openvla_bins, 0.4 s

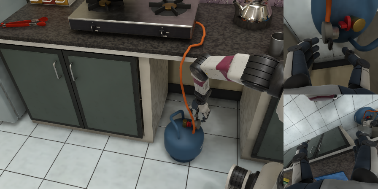R 667 -108 960, 6 74 67, -81 -35 46, 126, tips 0 -75 145, 23 74 147, 0 74 147, -23 74 147. L 345 128 1654, 4 61 79, -90 -33 30, 63, tips 0 41 145, 23 -39 146, 0 -40 147, -23 -39 146. Camera 1527, -6 -75 -66

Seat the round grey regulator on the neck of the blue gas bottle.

128 128 128 128 128 128 255 128 128 128 128 128 128 128 128 128 128 128 128 124 152 136 129 129 127 128 128 128 128 128 128 128 128 128 128 128 128 128
